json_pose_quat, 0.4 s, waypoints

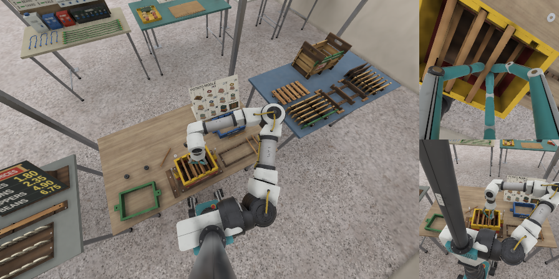R 370 -26 177, 1 1 -100, 19 -98 0, 10, tips 0 -16 200, 8 5 199, -6 5 199. Base. Camera 96 -22 1053, 42 -11 -90, -26 -97 0
{"arm": {"position": [0.370, -0.026, 0.177], "rotation": [0.002, -0.995, -0.095, -0.006], "gripper": 0.010, "thumb": [0.000, -0.016, 0.200], "index": [0.008, 0.005, 0.199], "middle": [-0.006, 0.005, 0.199]}, "base": [0.000, 0.000, 0.000]}

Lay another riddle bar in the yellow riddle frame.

{"arm": {"position": [0.370, -0.027, 0.171], "rotation": [0.001, -0.995, -0.096, 0.001], "gripper": 0.000, "thumb": [0.000, -0.011, 0.198], "index": [0.006, 0.004, 0.198], "middle": [-0.003, 0.001, 0.198]}, "base": [0.000, 0.000, -0.001]}
